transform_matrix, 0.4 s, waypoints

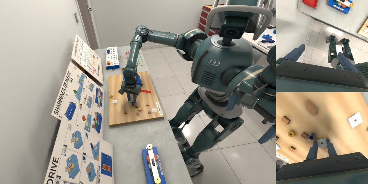R 464 -154 34, 0 -1 -100, 77 -64 1, 29. L 231 347 335, 0 0 -100, 0 -100 0, 110. Base. Camera 595 513 706, -19 -72 -67, -95 29 -5
right matrix: 0.642 0.767 0.003 0.464 0.767 -0.642 -0.007 -0.154 -0.003 0.007 -1.000 0.034; gripper: 0.029
left matrix: 1.000 0.000 0.000 0.231 0.000 -1.000 0.000 0.347 0.000 0.000 -1.000 0.335; gripper: 0.110
base: 0.000 0.000 0.000

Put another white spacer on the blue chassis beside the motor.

right matrix: 0.638 0.770 0.004 0.461 0.770 -0.638 -0.007 -0.159 -0.003 0.007 -1.000 0.051; gripper: 0.023
left matrix: 1.000 0.000 0.000 0.231 0.000 -1.000 0.001 0.347 0.000 -0.001 -1.000 0.335
